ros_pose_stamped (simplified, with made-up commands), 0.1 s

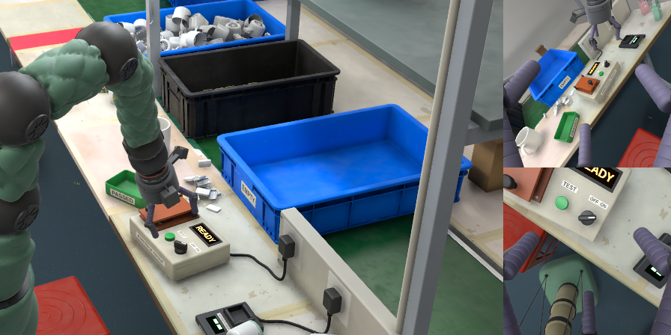R 473 -325 179, 34 -11 -93, 21 -96 19, 102. L 493 59 325, 0 -99 -15, -99 2 -12, 102. Camera -971 -733 1209, 85 14 -52, 18 -98 4
right_pose: {position: {x: 0.4733, y: -0.3250, z: 0.1790}, orientation: {x: 0.976, y: 0.121, z: 0.164, w: 0.076}}
right_gripper: {position: 0.1016}
left_pose: {position: {x: 0.4925, y: 0.0590, z: 0.3254}, orientation: {x: 0.500, y: -0.568, z: 0.490, w: 0.432}}
left_gripper: {position: 0.1020}

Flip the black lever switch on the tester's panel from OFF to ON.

finished: true
